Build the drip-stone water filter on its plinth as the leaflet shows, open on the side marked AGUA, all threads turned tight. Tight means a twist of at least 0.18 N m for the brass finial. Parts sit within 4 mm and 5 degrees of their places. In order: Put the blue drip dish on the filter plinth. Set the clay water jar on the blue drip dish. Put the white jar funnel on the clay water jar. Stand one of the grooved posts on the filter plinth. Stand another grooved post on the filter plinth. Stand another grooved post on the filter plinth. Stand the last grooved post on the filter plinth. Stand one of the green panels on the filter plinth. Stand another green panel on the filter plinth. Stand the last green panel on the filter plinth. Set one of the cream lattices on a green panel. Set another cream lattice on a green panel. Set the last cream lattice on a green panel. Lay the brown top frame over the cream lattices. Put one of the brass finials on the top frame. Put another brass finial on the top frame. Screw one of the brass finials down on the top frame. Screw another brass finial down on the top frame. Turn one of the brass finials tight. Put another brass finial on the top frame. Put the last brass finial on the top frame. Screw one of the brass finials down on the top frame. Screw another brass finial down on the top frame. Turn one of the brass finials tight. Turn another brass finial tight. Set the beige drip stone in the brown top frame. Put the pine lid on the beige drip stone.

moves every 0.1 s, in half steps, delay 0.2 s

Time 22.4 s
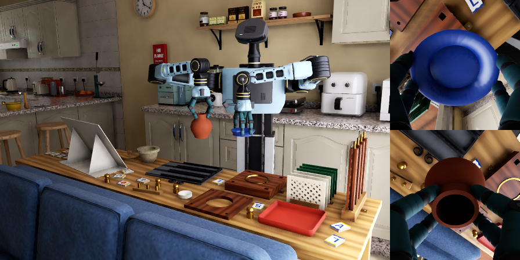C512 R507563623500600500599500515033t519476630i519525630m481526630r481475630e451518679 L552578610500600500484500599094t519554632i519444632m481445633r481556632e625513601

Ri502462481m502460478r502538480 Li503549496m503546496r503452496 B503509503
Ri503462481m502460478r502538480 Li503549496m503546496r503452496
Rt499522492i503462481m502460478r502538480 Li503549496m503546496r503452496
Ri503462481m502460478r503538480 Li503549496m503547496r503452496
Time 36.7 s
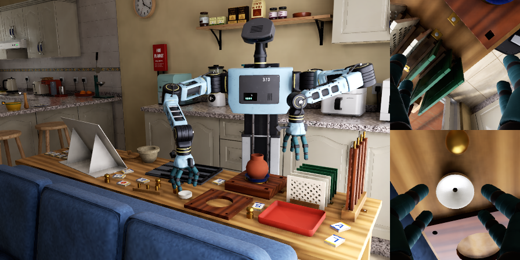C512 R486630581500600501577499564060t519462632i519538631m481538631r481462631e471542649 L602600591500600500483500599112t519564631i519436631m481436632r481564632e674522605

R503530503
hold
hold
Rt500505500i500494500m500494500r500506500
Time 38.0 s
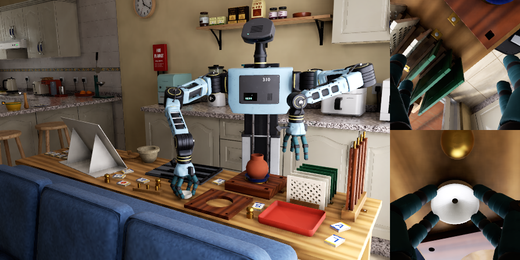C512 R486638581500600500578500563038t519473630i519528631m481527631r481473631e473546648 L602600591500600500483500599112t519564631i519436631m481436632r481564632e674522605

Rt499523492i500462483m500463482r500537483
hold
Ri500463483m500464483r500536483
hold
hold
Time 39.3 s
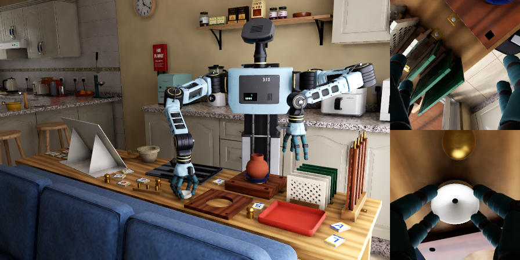C512 R485637581500600500578500563038t519474630i519528631m481527631r481473631e473546648 L602600591500600500483500599112t519564631i519436631m481436632r481564632e674522605

R584404527500518500500
R603414533502520499500
R616428537502520499500t499522493r500536484
R623438539503522500500
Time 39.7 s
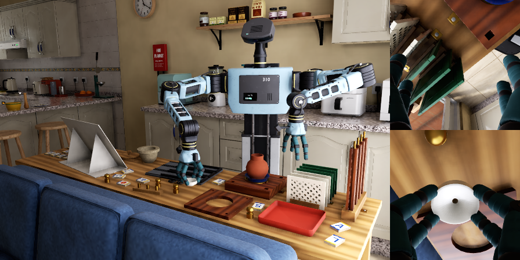C512 R493622583500600499582501557038t519474630i519528631m481527631r481473631e469537650 L602600591500600500483500599112t519564631i519436631m481436632r481564632e674522605

R626442539503522500500
R628444540502522499500
R628444540502522499500
R628446540502522499500
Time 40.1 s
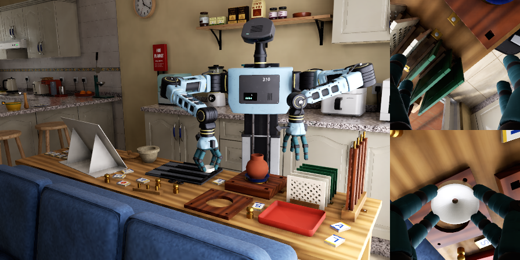C512 R513611589500600499588501547038t519473630i519528631m481527631r481473631e470532649 L602600591500600500483500599112t519564631i519436631m481436632r481564632e674522605

R628446540502520499500e547474454
R628446540502520499500
R628446540502522499500
R625448540502522499500
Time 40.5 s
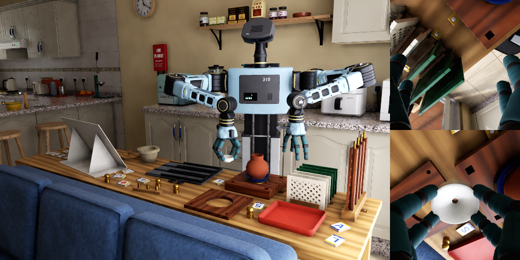C512 R534602595500600499594501535038t519473630i519528631m481527631r481473631e476529643 L602600591500600500483500599112t519564631i519436631m481436632r481564632e674522605

R621458539500520497500
R609474538500518500500
R579500527499514498500
R547522518
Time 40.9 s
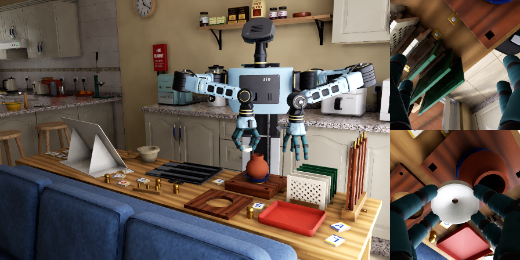C512 R555594602500600500597500523038t519473630i519528631m481527631r481473631e487525634 L602600591500600500483500599112t519564631i519436631m481436632r481564632e674522605

R519526507500504497500
hold
hold
hold
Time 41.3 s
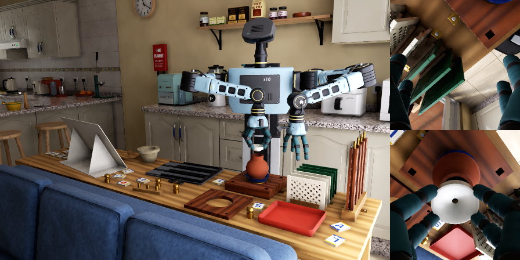C512 R565595605500600500599500517038t519473630i519528631m481527631r481473631e494526630 L603600591500600500483500599112t519564631i519436631m481436632r481564632e674522605

hold
R500506506
R500514506
R500522506
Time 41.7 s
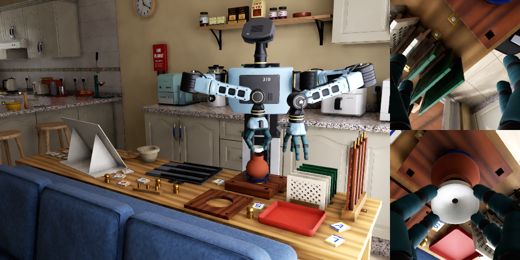C512 R565596605500600500599500517038t519473630i519528631m481527631r481473631e494526630 L603600591500600500483500599112t519564631i519436631m481436632r481564632e674522605

R500526503
R500526503
R500524503
R498516504
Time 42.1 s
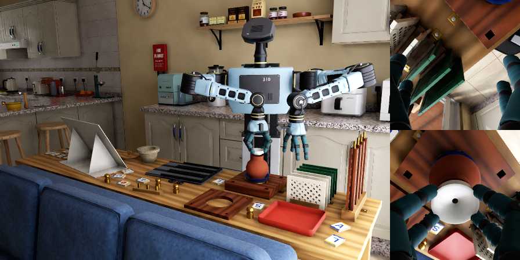C512 R566600606500600500599500517038t519473630i519528631m481527631r481473631e495528630 L603600591500600500483500599112t519564631i519436631m481436632r481564632e674522605

hold
hold
hold
Rt500511497i500480494m500481494r500520494 L510486484500520500500t500488500i500511500m500511500r500489500
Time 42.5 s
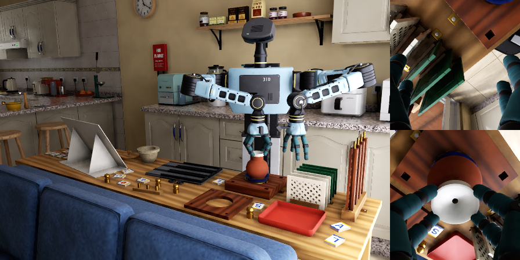C512 R566602606500600500599500517038t519473630i519528631m481527631r481473631e495529630 L603600591500600500483500599112t519564631i519436631m481436632r481564632e674522605

R498496501t500499500i500500501m500499500r500501500 L520470462500542500500
R500478503t500498500i500502500m500502500r500498500 L531454441500564500500t500489499i500511499m500510499r500490499
R497456503498496501500t500496500i500504500m500504500r500496500 L538444430500578500500t500489499i500510499m500509499r500491499
R478436506497484500500t500490501i500510500m500510500r500490500 L541440425499584498500t500488500i500511500m500510500r500490500e515484514
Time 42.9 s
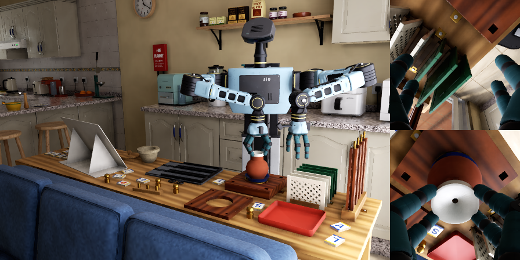C512 R565602606500600500599500517042t519472630i519529631m481529631r481472631e495529630 L605598588500600500497500600092t519553631i519445632m481445632r481555632e675522606

R456430507494470500500t499475500i500524499m500525499r500475499 L541438422499586498500t500487500i500512500m500511500r500489500e508484509
R434432509493460498500t499468500i500531500m500532500r500468500 L540436423499588498500t500487500i500512500m500511500r500489500e507484508
R417440511494454500500t499477501i500526500m500527500r500473500 L540436423499588498500t500488500i500512500m500511500r500489500e500488503
R411446513496454498500t500487500 L540438423499588498500t500488500i500512500m500511500r500489500e498488501
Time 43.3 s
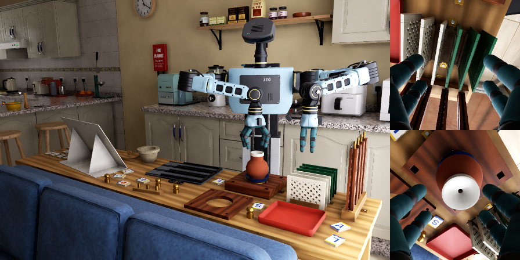C512 R563594606501600498597500524065t519459631i519540631m481539631r481461631e491525632 L611589576500600500538500593069t519540631i519456631m481455631r481545631e679520609

R407452512496454498500 L541438422499586498500t500495500i500512500m500512500r500488500e492490497
R407452512495454497500 L541438422499586498500t500495500i500510500m500512500r500488500e485488492
R405454513495454497500 L541438422499588498500i500505500m500506500r500494500e480488489
R405454513495454497500 L541440422499588498500t500499500m500502499r500498499e474488485
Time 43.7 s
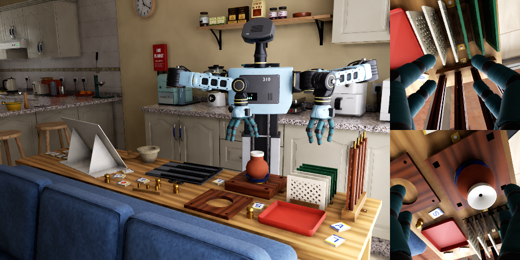C512 R547583607504600495586500551112t519434631i519566631m481566631r481434631e478521642 L619577561500600500582500557039t519527631i519471631m481470632r481530632e679518609

R405454513495454497500 L541440422497588500500t500495499i500508498m500508498r500493498e469486482
R404454511495454497500 L541440422497588500500t499500500i500501500m500501500r500499500
R405454513496454495500 L541444419497586500500t500497499i500506499m500506499r500494499
R405454513496454495500 L544456417499586498500t500501501i500498501m500499501r500501501
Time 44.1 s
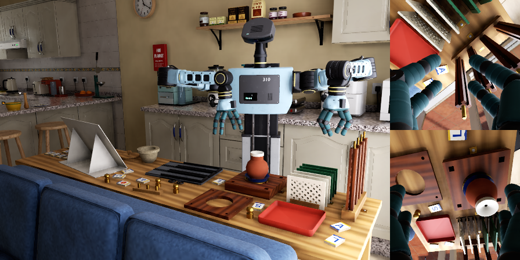C512 R532575609508599492569500572112t519434631i519566631m481566631r481434631e466521656 L626567548499600501599501510029t519522631i519478631m481477631r481523631e676516607

R404454511496454495500 L543474418499584498500
R406454510498454494500 L534504436499576498500
R406454510498454494500 L523528456496562498500r500501500
R407454512498454494500e488500553 L513530478496540498500m500499500
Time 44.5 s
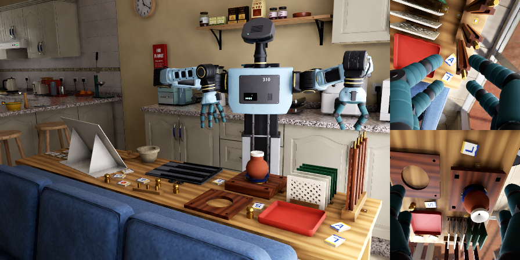C512 R516568610513599493548500588112t519434631i519566631m481566631r481434631e459522670 L633560534499600501592502462030t518523631i519477631m481477631r481523631e668515603

R408454513498454494500
R415458512499458496500 L503506500
R428464509499464496500
R453476506
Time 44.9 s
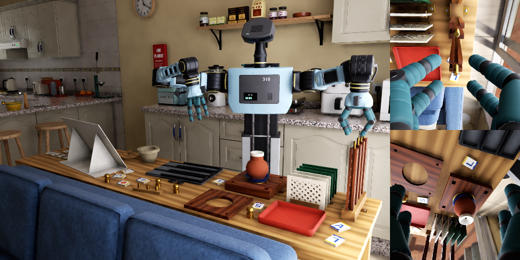C512 R501560612519598495523500597112t519434631i519566631m481566631r481434631e456523680 L636564530499600500581501442031t518523631i519477631m481477631r481524631e664517601

R477488504500488500500
hold
hold
hold
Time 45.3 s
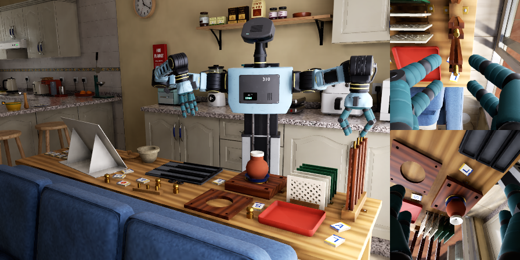C512 R493556613521598498510500599112t519434631i519566631m481566631r481434631e456523683 L636565530500600500581500442031t518523631i519477631m481476631r481524631e665517601

hold
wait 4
L504518505
L504538505
L504564505
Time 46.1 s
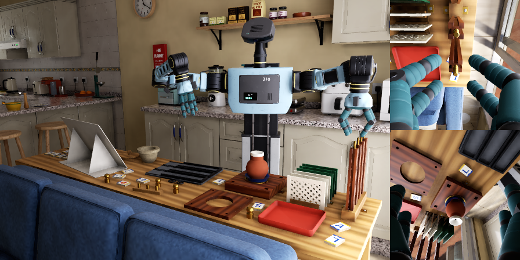C512 R493556613521598498510500600112t519434631i519566631m481566631r481434631e456523683 L636565530500600500581500442031t518523631i519477631m481476631r481524631e665517601

L503576503t500494500i500506500m500506500r500494500e504522499
L503576503r500489500e502524496
L501562504t500494500i500506500m500506500r500495500
L501540504t500494500i500506500m500506500r500495500
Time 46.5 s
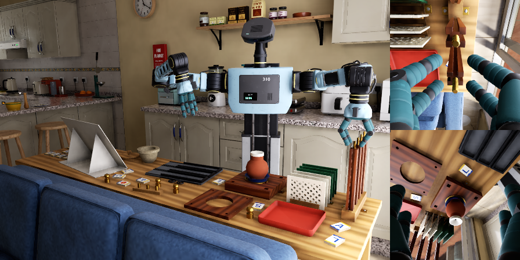C512 R493556613521598498510500600112t519434631i519566631m481566631r481434631e456523683 L636575530500600500581500442025t518520632i519479631m481479631r481521631e666520601

Lt500498499i500503499m500504499r500496499
Lt500496498i500507497m500509497r500491497
Lt500494497i500511496m500513495r500486495
Lt500494497i500510495m500513494r500486494
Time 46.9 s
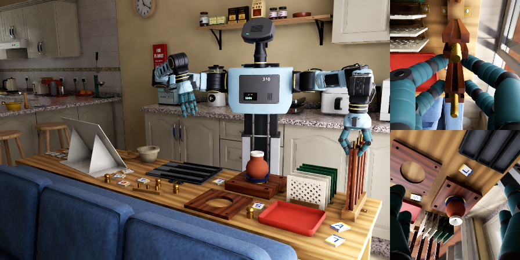C512 R493556613521598498510500600112t519434631i519566631m481566631r481434631e456523683 L636582530500600500581500442014t518515631i519485631m481482632r481518632e667523601

Li500506497
Lm500513495
Li500501500r500487495
L500486503
L500464503502498499500
